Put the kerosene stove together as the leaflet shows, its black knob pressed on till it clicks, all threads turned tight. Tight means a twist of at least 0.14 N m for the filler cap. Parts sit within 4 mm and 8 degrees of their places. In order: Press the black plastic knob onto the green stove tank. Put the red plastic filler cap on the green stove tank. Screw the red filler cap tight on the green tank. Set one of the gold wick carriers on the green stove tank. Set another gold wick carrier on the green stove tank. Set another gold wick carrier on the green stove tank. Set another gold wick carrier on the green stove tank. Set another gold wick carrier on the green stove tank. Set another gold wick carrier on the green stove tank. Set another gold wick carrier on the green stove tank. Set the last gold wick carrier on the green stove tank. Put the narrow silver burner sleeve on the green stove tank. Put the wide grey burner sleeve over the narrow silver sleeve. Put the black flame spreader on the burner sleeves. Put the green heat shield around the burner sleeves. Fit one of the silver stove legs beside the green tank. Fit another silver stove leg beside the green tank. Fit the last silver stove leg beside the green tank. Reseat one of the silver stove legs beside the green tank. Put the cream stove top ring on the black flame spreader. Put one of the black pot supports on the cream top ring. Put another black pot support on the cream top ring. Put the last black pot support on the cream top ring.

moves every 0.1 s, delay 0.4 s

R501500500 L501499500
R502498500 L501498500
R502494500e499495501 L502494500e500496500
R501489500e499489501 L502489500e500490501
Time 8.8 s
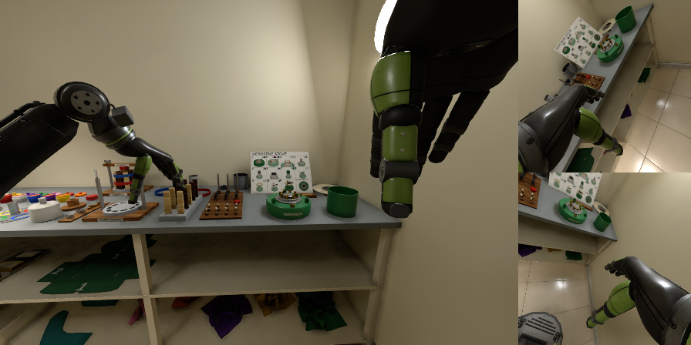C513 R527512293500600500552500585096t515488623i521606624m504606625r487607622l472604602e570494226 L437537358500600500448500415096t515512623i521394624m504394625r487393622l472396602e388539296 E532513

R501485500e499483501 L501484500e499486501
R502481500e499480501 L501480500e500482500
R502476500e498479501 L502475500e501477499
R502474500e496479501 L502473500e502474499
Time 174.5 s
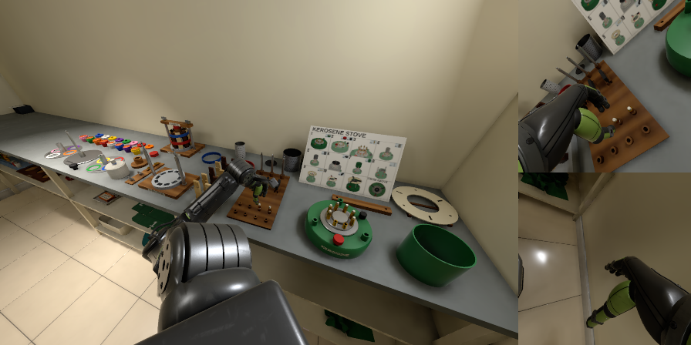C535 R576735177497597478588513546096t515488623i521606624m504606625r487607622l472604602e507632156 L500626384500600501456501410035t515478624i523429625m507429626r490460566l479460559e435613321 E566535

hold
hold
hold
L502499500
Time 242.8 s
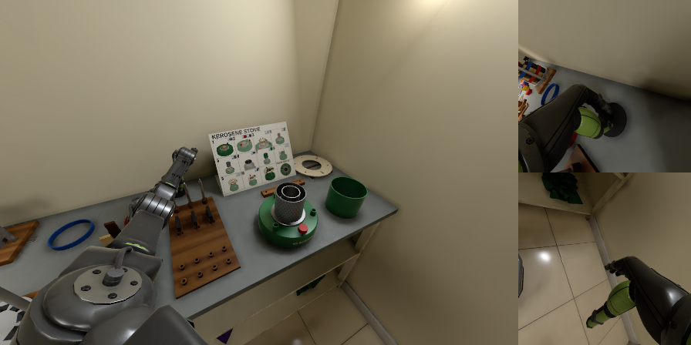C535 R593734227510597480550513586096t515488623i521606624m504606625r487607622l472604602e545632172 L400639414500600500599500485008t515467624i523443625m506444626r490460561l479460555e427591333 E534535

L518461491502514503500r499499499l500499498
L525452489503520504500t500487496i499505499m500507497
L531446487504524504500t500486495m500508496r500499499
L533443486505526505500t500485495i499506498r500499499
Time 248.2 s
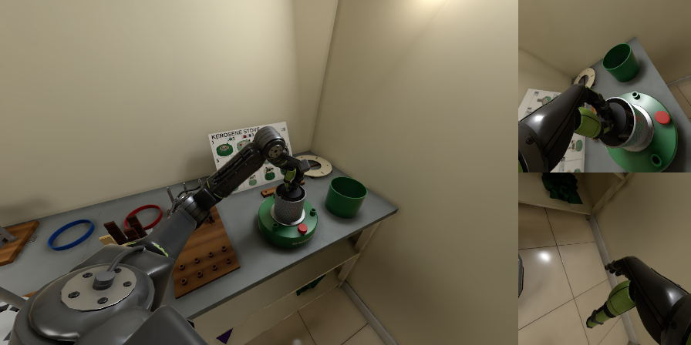C535 R593735227510597480550513586096t515488623i521606624m504606625r487607622l472604602e545632172 L527599369499600503423501436009t516467625i524443625m507443626r490457556l478458551e450595337 E534535

L501481499l501502504
L506483500502499499500r500503504l500501504
L513490501504497496500m500501500r500502504l501501504
L523497502506496493500r500501505l500500503
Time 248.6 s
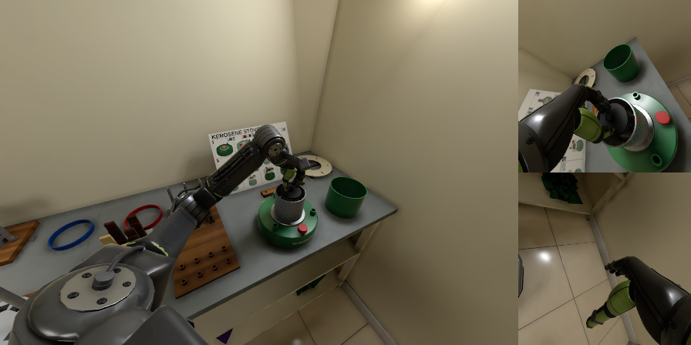C535 R593735227510597480550513586096t515488623i521606624m504606625r487607622l472604602e545632172 L527598369499600504423501436028t515475624i525433625m507432625r490458558l478459552e450595337 E534535

L533501504508494491500r500500502
L543502506512492488500r500500502
L553503506515491485500
L556505507516491484500
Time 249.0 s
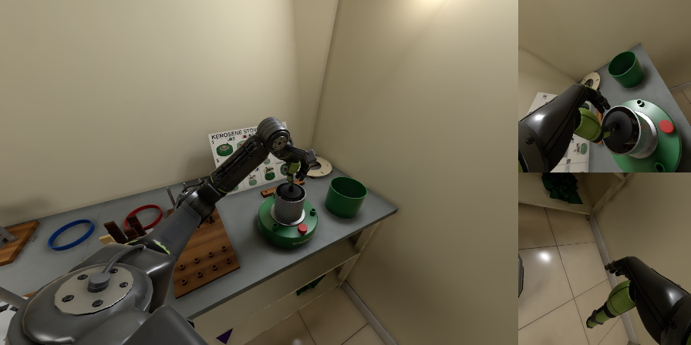C535 R593735227510597480550513586096t515488623i521606624m504606625r487607622l472604602e545632172 L530592370501600506425505435029t515475624i523432625m506431625r490460563l479461558e453592339 E534535

L555508507517491485500
L549513506515492487500
L541518504513493489500
L532520504511494491500
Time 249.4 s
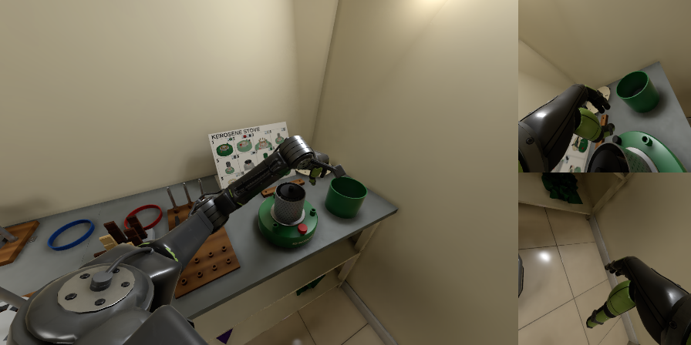C535 R592735227510597480550513586096t515488623i521606624m504606625r487607622l472604602e545632172 L552593373520594526437533430028t515475624i523432625m506432625r490460566l478461559e463597336 E534535

L525519503509495493500
L519517502507497495500
L514515501505498496500
L508514501503498497500
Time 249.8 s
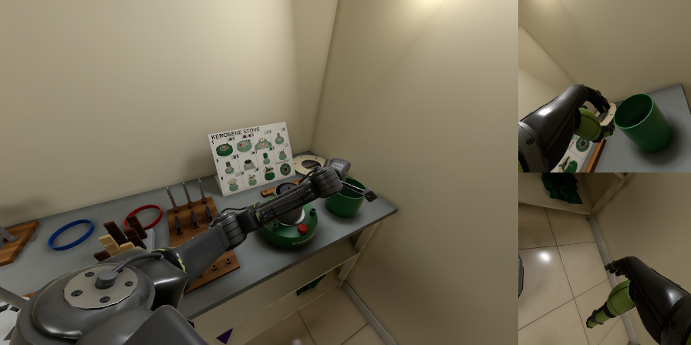C535 R592735227510597480550513586096t515488623i521606624m504606625r487607622l472604602e544632172 L573599376532582547453557433028t515475624i523432625m506432625r490460566l478461559e476605328 E534535

L503512500
L499506500
L498503500501500500500
hold
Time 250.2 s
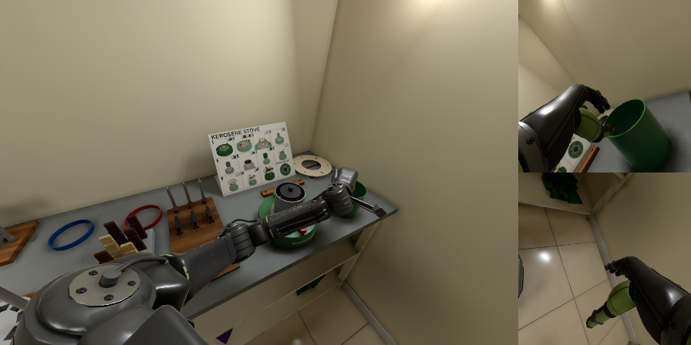C535 R592735227510597480550513586096t515488623i521606624m504606625r487607622l472604602e544632172 L581606378535576555459565436028t515475624i523432625m506432625r490460566l478461559e482609322 E534535

hold
hold
hold
hold
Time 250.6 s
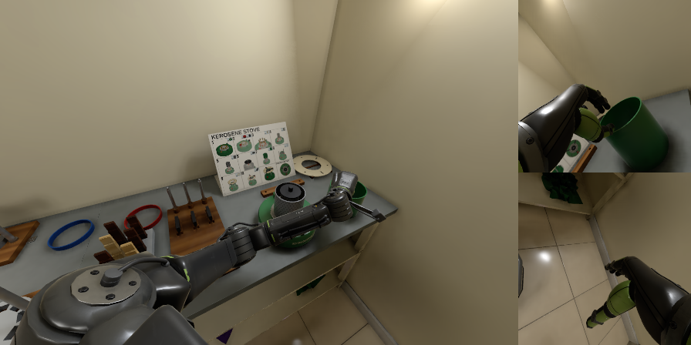C535 R592735227510597480550513586096t515488623i521606624m504606625r487607622l472604602e545632172 L582609378535574557461567437028t515475624i523432625m506432625r490460566l478461559e483611320 E534535

L498499500
L497499500
hold
hold
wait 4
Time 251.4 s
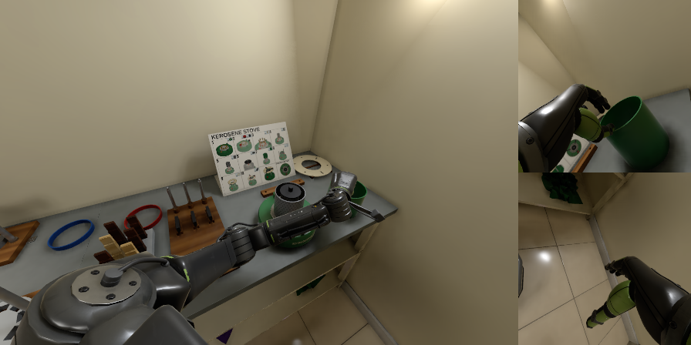C535 R592735227510597480550513586096t515488623i521606624m504606625r487607622l472604602e545632172 L582610378535574557460567437028t515475624i523432625m506432625r490460566l478461559e482611321 E534535

L500502494
L501507489
L501512490
L500515495500500499500
L499517498e497504497
L499516500
L498509501
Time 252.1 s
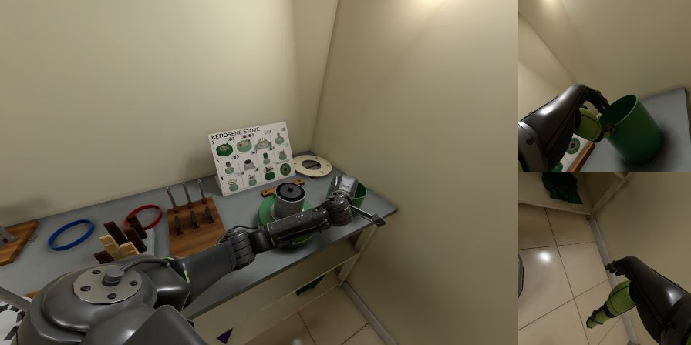C535 R592735227510597480550513586096t515488623i521606624m504606625r487607622l472604602e545632172 L582612375535574557461567437028t515475624i523432625m506432625r490460566l478461559e482612319 E534535

hold
L499499499
hold
hold
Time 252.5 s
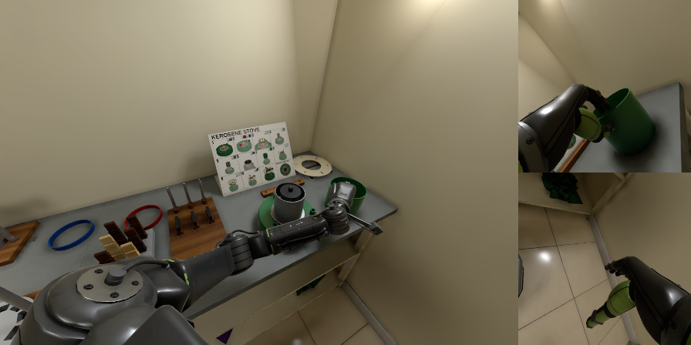C535 R592735227510597480550513586096t515488623i521606624m504606625r487607622l472604602e545632172 L582620375536574557461567437028t515475624i523432625m506432625r490460566l478461559e481614317 E534535

hold
Lt500495500i500504500m500505500
hold
Lt500495500i500504500m500505500
Lt500496500i500504500m500505500
Lt500496500i500504500m500505500
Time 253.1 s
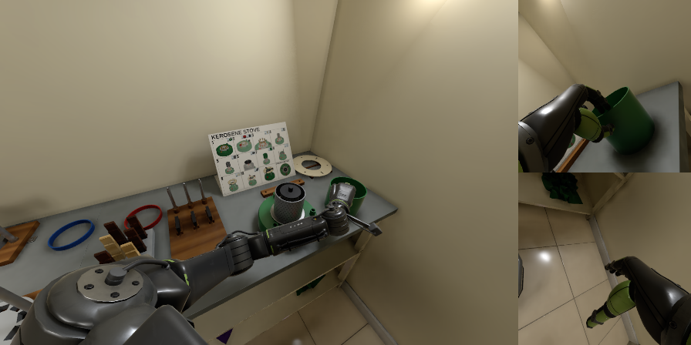C535 R592735227510597480550513586096t515488623i521606624m504606625r487607622l472604602e545632172 L582620375536574557461567437028t515475624i523432625m506432625r490460566l478461559e481615317 E534535

Lt500496500i500504500m500505500
Lt500496500i500504500m500506500
Lt500496500i500504500m500501499
Lt500495500i500505500m500500499
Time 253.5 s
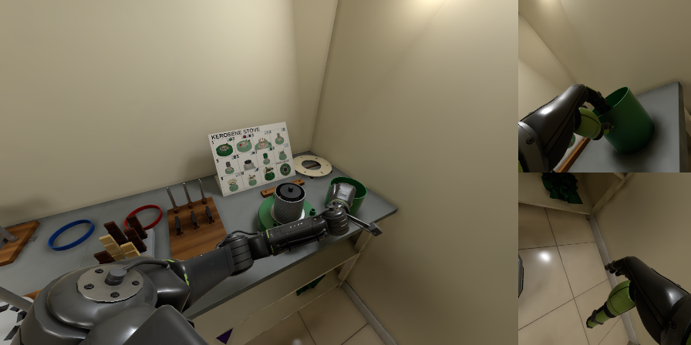C535 R592735227510597480550513586096t515488623i521606624m504606625r487607622l472604602e545632172 L582620375536574557461567437018t515470624i523436625m506437625r490460566l478461559e481615317 E534535

Lt500495500i500505500
Lt500496498i500502499m500503499
Lt501488495i499506497m499508497r500500498l501500498
Lt502479491i498510495m499512495r500500497
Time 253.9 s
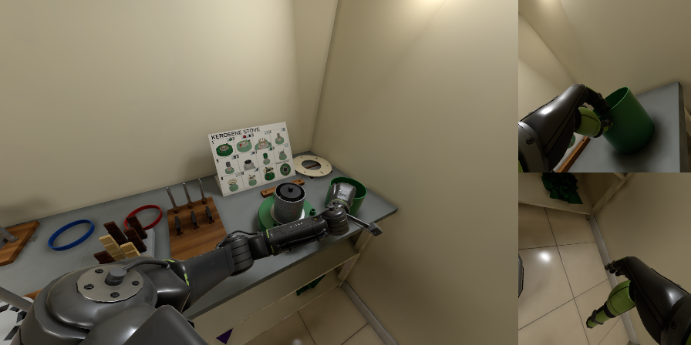C535 R592735227510597480550513586096t515488623i521606624m504606625r487607622l472604602e545632172 L582620375536574557461567437007t515464624i523442625m506443626r490460566l478461559e481615317 E534535

Lt503478491i497511496m499512495r500500497l501500497
Lr500500497
Li498511496r500500497l501500497
Lt503481492m499511494r500500497
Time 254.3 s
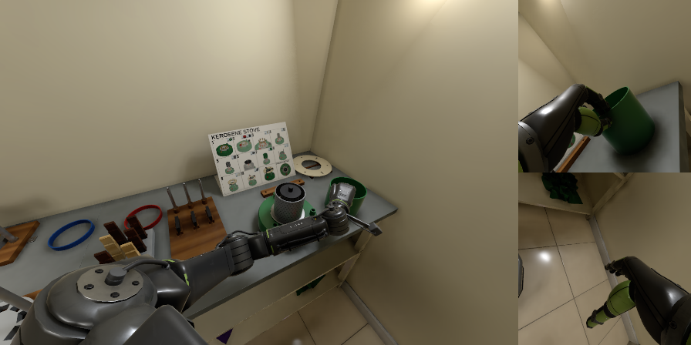C535 R592735227510597480550513586096t515488623i521606624m504606625r487607622l472604602e545632172 L582620375536574557461567437004t515462624i524443625m506443625r490460566l479461559e481615317 E534535

Lr500500497l500500498
Lr500500497l500500498
L498492499
L497480499500501500500
L492467500501503500500r499499498l500499499
L485458500501507499500
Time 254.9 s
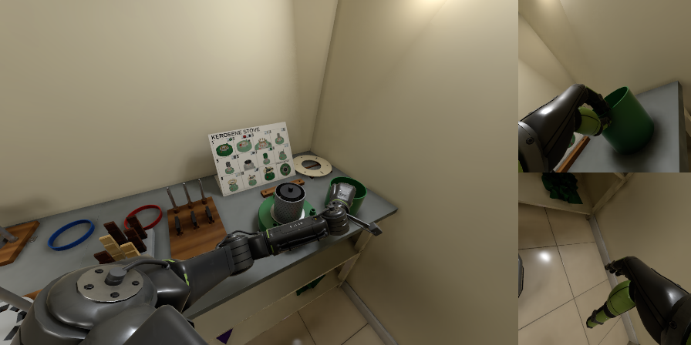C535 R592735227510597480550513586096t515488623i521606624m504606625r487607622l472604602e545632172 L582620375535575556461567437001t515460623i524444625m505444625r491460560l479461554e481615317 E534535

L478451501501510499500e474484525
L474444501501513499500r500498499l500499499e469476530
L471439500501515499500e466470530
L470439500500516499500e465467528
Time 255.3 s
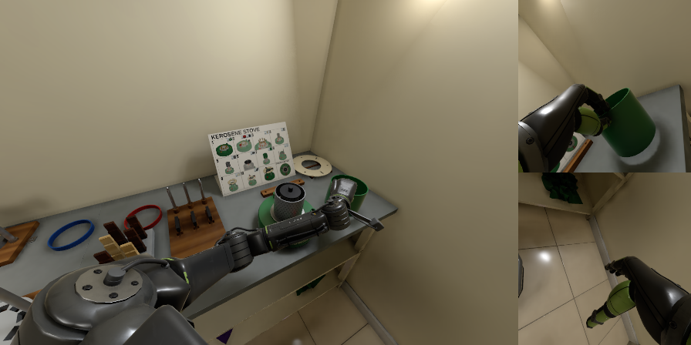C535 R592735227510597480550513586096t515488623i521606624m504606625r487607622l472604602e544632172 L581613375536575556459566437001t515460623i524444625m505444625r490460558l479461552e480613319 E534535

L466442500500518500500e459464525
L460447500501521500500e450461521
L457456501501522499500e444462514
L457471501500522499500e448471505
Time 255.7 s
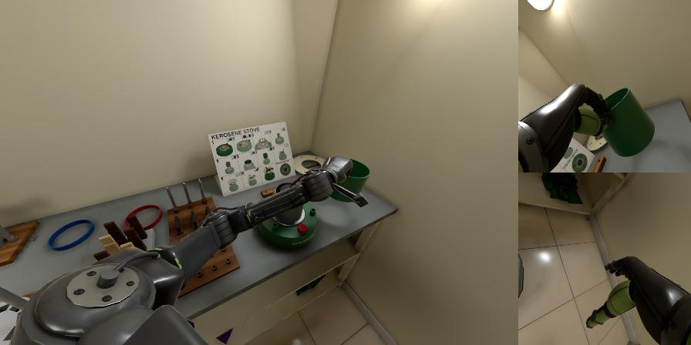C535 R592735227510597480550513586096t515488623i521606624m504606625r487607622l472604602e545632172 L571591375546574549449567446001t515460623i524444625m505444625r490458556l478459551e467604331 E534535

L458483501499522499500e459487497
L458490502499522499500e472503492
L457495503500523498500i497512495r500499499l500499500e485513491
L455497502500525498500e494512494
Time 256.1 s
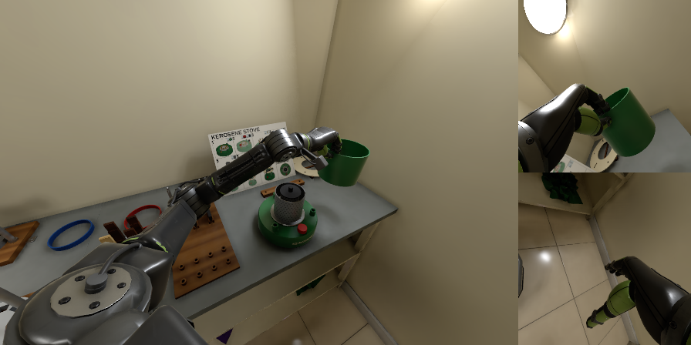C535 R592735227510597480550513586096t515488623i521606624m504606625r487607622l472604602e545632172 L555569375557575533435566463001t515460623i524444625m505444625r490458556l478459551e447587340 E534535

L452496502500526499500
L455494501500525499500
L460493501500522499500
L468495500500518499500
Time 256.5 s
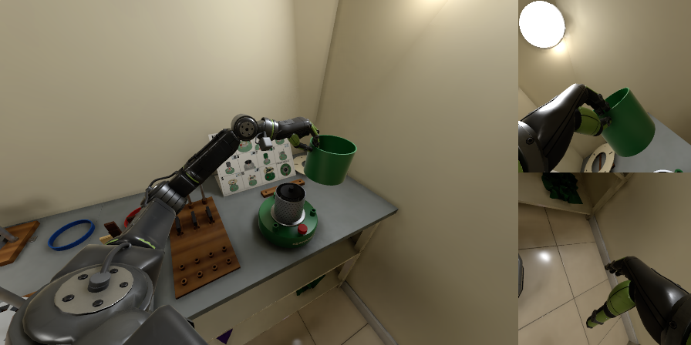C535 R593735227510597480550513586096t515488623i521606624m504606625r487607622l472604602e545632172 L538565375565575513427566485001t514460623i523444625m505444625r490458556l478459551e434587338 E534535

L475498500499515499500
L482502500499511500500
L488506500499507500500
L494510499499504500500
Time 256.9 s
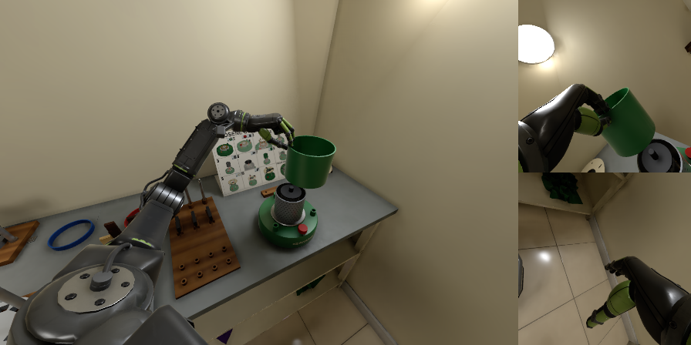C535 R593735227510597480550513586096t515488623i521606624m504606625r487607622l472604602e545632172 L521563375566574492426567510001t514460623i522444625m505444625r490457556l478458551e434585338 E534535

L498514499
L500511499
L500505499
hold
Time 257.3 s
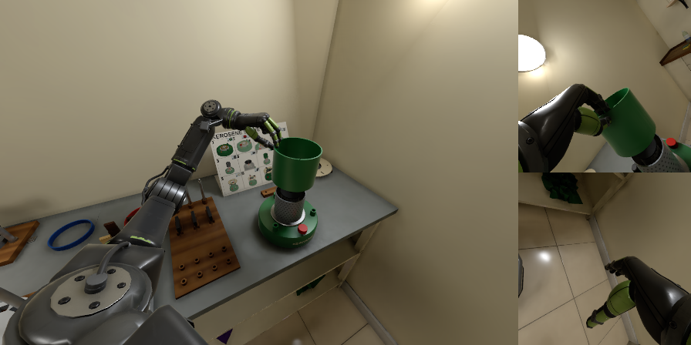C535 R593735227510597479550513586096t515488623i521606624m504606625r487607622l472604602e545632172 L510564375563574478430567524001t514460623i522444625m505444625r490457556l478458551e436583339 E534535

L500499498500500499500
hold
hold
hold
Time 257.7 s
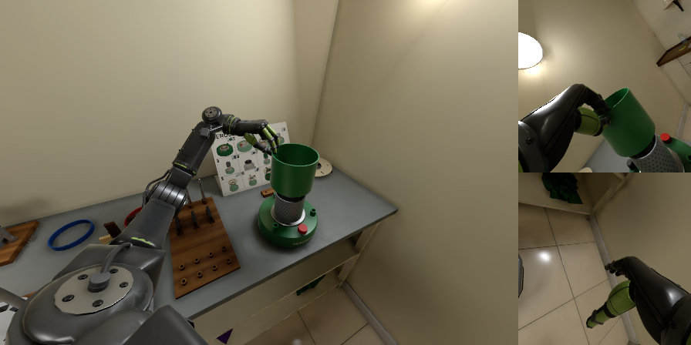C535 R593735227510597479550513586096t515488623i521606624m504606625r487607622l472604602e545632172 L509569376563574477430567525001t514460623i522444625m505444625r490457556l478458551e435585338 E534535

Lt503482492m500512493
L501497498
L502497497
hold
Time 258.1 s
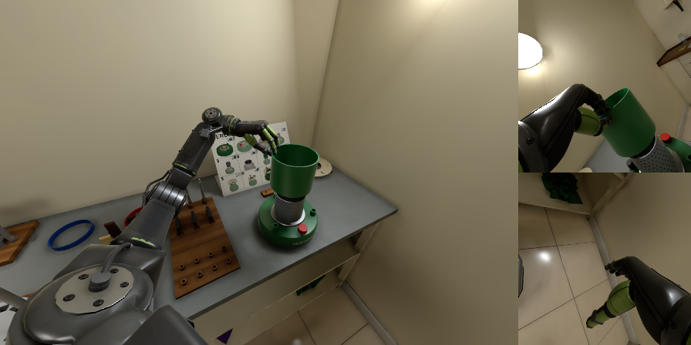C535 R593735227510597480550513586096t515488623i521606624m504606625r487607622l472604602e545632172 L509569375563574477430567525001t514460623i522444625m505444625r490457556l478458551e435586338 E534535

hold
hold
hold
hold
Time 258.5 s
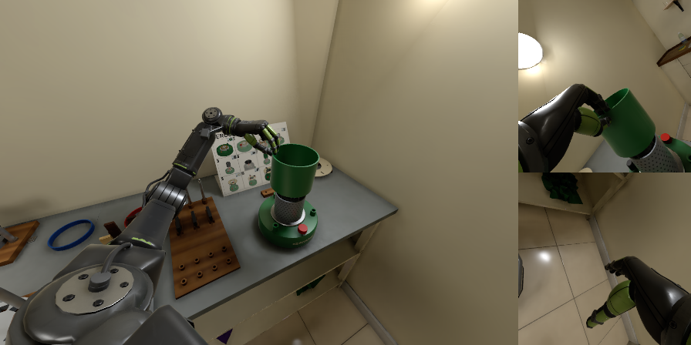C535 R593735227510597480550513586096t515488623i521606624m504606625r487607622l472604602e545632172 L509569375563574477430567525001t514460623i522444625m505445625r490457556l478458551e435586338 E534535

hold
L500502498500500499500
L500507498499500498500
L499509498
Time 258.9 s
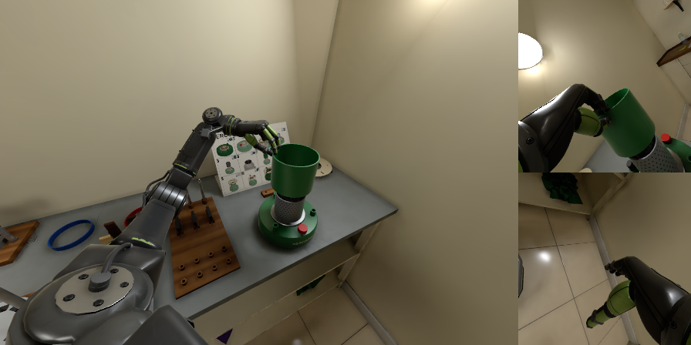C535 R593735227510597480550513586096t515488623i521606624m504606625r487607622l472604602e545632172 L510569375563574477430567525001t514460623i522444625m505445625r490457556l478458551e435586338 E534535

L499510498499500498500
L499513498
L500516498
L500521498e494508495
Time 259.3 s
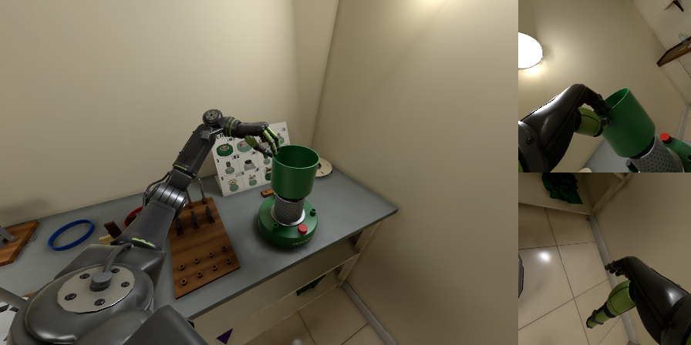C535 R593735227510597480550513586096t515488623i521606624m504606625r487607622l472604602e545632172 L509571375564573476431568524001t514460623i522444625m505445625r490457556l478458551e435587338 E534535

L500524498
L500527499
L500526499
L500524499
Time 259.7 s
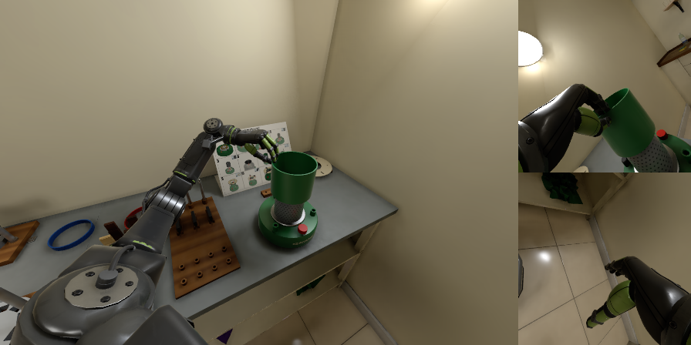C535 R593735227510597480550513586096t515488623i521606624m504606625r487607622l472604602e545632172 L509576375565572476432569524001t514460623i522444625m505445625r490457556l478458551e434591336 E534535

L501520498t502482493
L501516498
L500513499
L500508499
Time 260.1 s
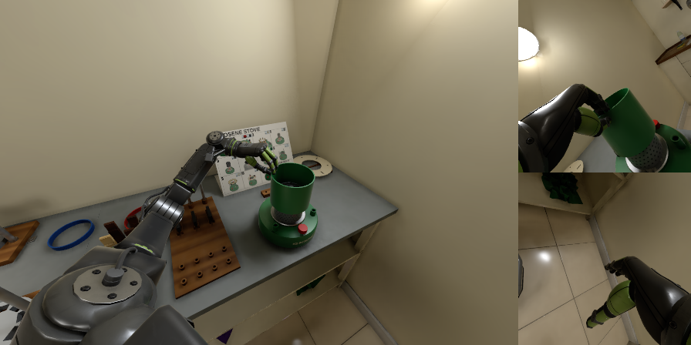C535 R593735227510597480550513586096t515488623i521606624m504606625r487607622l472604602e545632172 L509589375565572476432569524001t514460623i522444625m505445625r490457556l478458551e432595333 E534535

hold
L500499498
hold
hold
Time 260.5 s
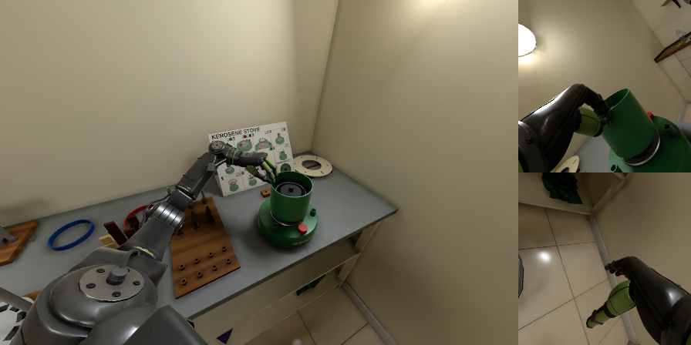C535 R593735227510597480550513586096t515488623i521606624m504606625r487607622l472604602e545632172 L509598375564572476432569524001t514460623i522444625m505445625r490457556l478458551e433599331 E534535

hold
L500498499
hold
hold
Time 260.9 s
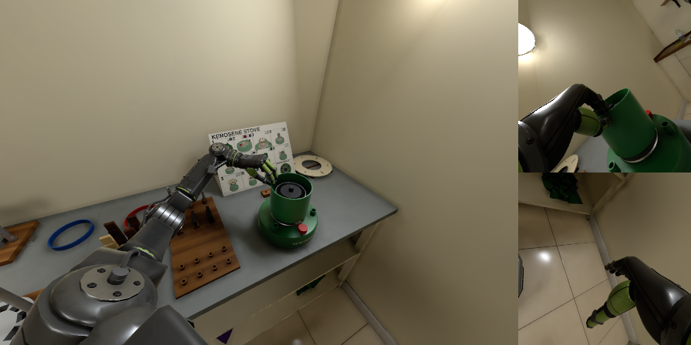C535 R593735227510597480550513586096t515488623i521606624m504606625r487607622l472604602e545632172 L509599375564573476432569524001t514460623i522444625m505445625r490457556l478458551e433599331 E534535

hold
L501503499499500499500
L501509500
L501513500499500500500
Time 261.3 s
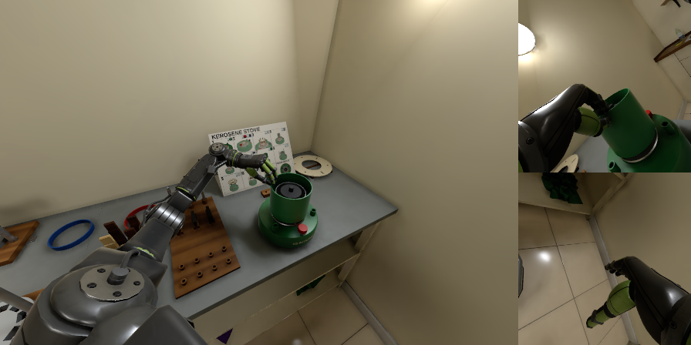C535 R593735227510597480550513586096t515488623i521606624m504606625r487607622l472604602e545632172 L509599375564573476432569524001t514460623i522444625m505445625r490457556l478458551e433599331 E534535

L501513499
L500508498
L500502498
L500499499
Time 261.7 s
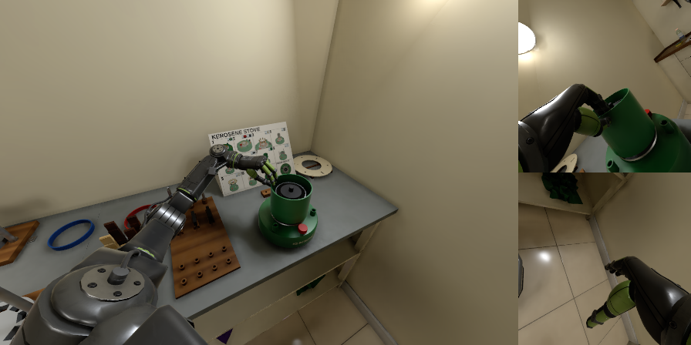C535 R593735227510597480550513586096t515488623i521606624m504606625r487607622l472604602e545632172 L509601375565572475432569523001t514461623i522444625m505445625r490457556l478458551e433600331 E534535

hold
hold
hold
hold
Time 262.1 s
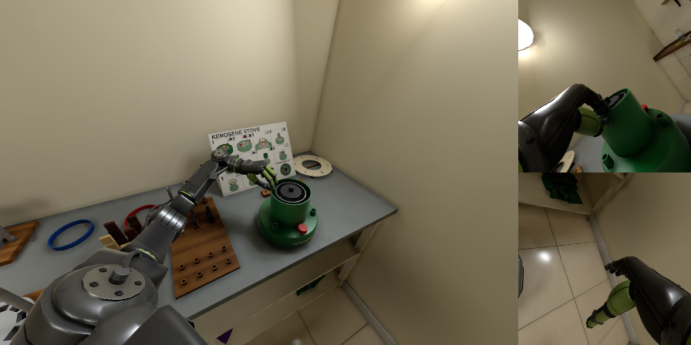C535 R593735227510597480550513586096t515488623i521606624m504606625r487607622l472604602e545632172 L509606375564572475431569523001t514460623i522444625m505445625r490457556l478458551e434601330 E534535

L500498498500500500500t501491497i499506498m500506497
Lt501500500i500501500m500501500
L500498499t500502500i500498500m500498500
L500497499t500503500i500497500m500497500
L500497499
L499496499
L499486499
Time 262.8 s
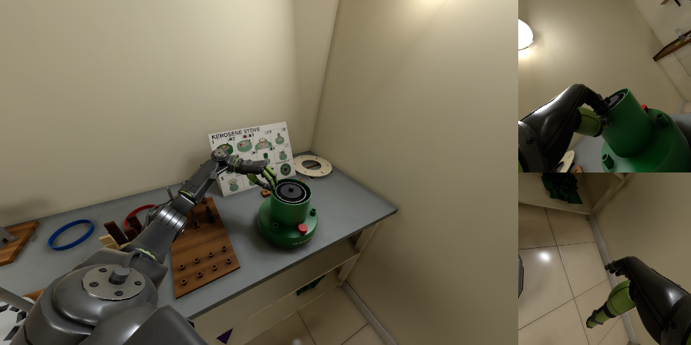C535 R593735227510597480550513586096t515488623i521606624m504606625r487607622l472604602e545632172 L510606375564573475431569523003t514461623i522443625m505444625r490457556l478458551e434601330 E534535

L500475499
L500473499t500501501m500499500r500501502l500501501
L500478499t501502501i501499500m501498500r500502506l501502505e497490504
L500487499t501502501r500501504l500501503
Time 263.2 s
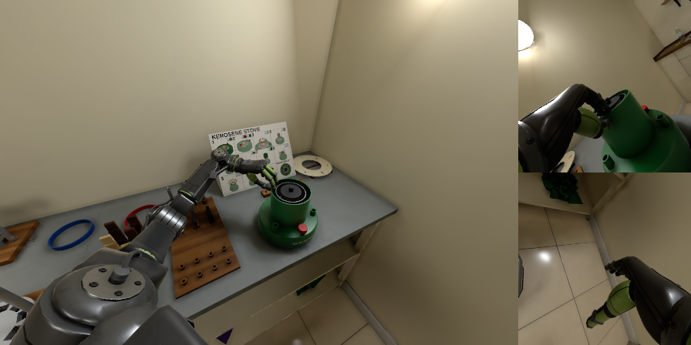C535 R593735227510597480550513586096t515488623i521606624m504606625r487607622l472604602e545632172 L509605375564572475431569523009t514464624i522440625m505441626r490457556l478458551e434601330 E534535

L500495499t501502500r500502504l501501505
Lr500501505l501501504
hold
Ll500500502
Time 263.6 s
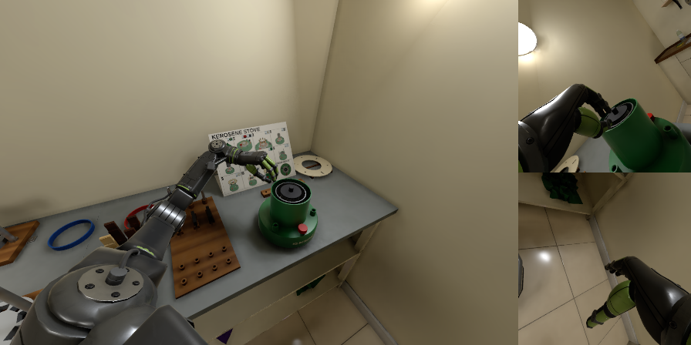C535 R593735227510597480550513586096t515488623i521606624m504606625r487607622l472604602e545632172 L509596375564572475431569523010t514465624i522440625m505441625r490458557l478459552e433597332 E534535

Lr500500502
Ll500500501
hold
hold
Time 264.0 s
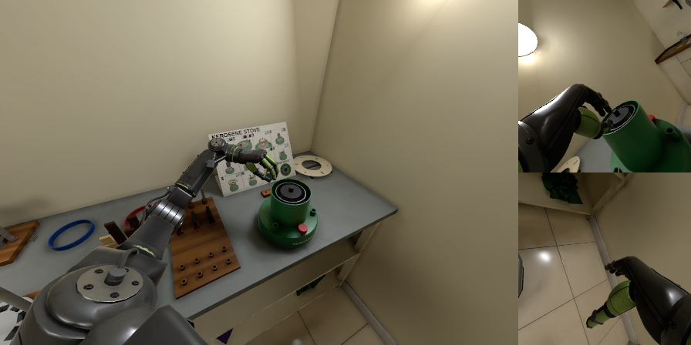C535 R593735227510597480550513586096t515488623i521606624m504606625r487607622l472604602e545632172 L509594375564572475431569523013t515467624i523439625m506439625r490460564l479461558e433597333 E534535

L500487491501501500500t500509500i500491500m501491500
L500472481502502500500
L499460473503503500500m500493500
L498452469504503500500
L495446467504501500500
L491444467505498499500e480482500
